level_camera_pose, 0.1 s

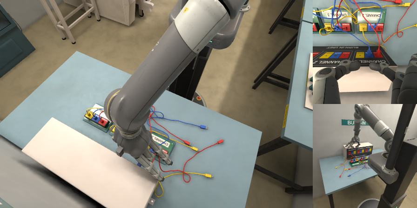R -72 617 142, -3 99 -13, 86 -4 -50, 22, tips 0 -24 158, 30 125 157, 0 22 160, -30 125 157. Base. Camera 839, 1 87 49, 100 -1 0
R482654285497599487586496450022t500500500i500500500m500500500r500500500 B500500500

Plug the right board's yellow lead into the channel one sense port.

R482654290499597476576485437023t500499500r500501500
